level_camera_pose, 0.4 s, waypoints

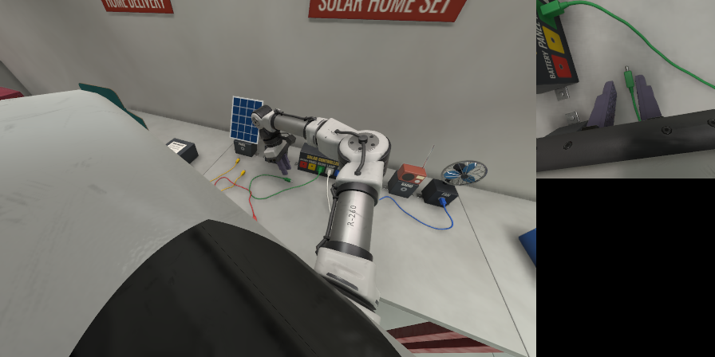R 74 487 533, 41 89 -20, -44 0 -90, 26. Base. Camera 547, 0 71 70, 100 0 0
R518622383541589480456500410026 B500500500

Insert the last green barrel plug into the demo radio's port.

R520633382540589480455500411026
